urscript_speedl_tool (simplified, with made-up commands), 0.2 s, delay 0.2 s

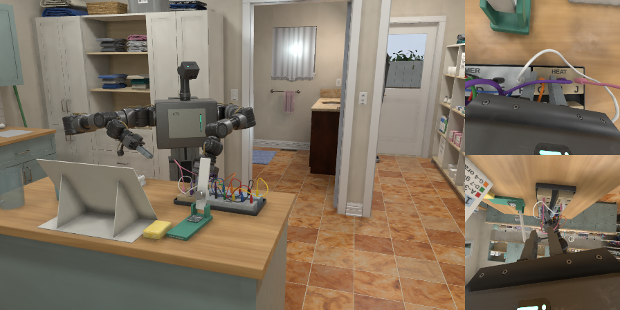R -383 429 1649, 78 53 -34, 21 28 94, 20. L -147 565 1552, -27 86 -43, -85 0 53, 25. Base. Camera 631, 0 25 97, 100 0 0

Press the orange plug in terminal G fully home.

right: speedl(in_tool([0.000, 0.000, 0.000, 0.00, 0.00, 0.00]), a=5)
right: rq_move(208)
left: speedl(in_tool([0.000, 0.000, 0.000, 0.00, 0.00, 0.00]), a=5)
left: rq_move(255)
set_base([0.000, 0.000, 0.00])
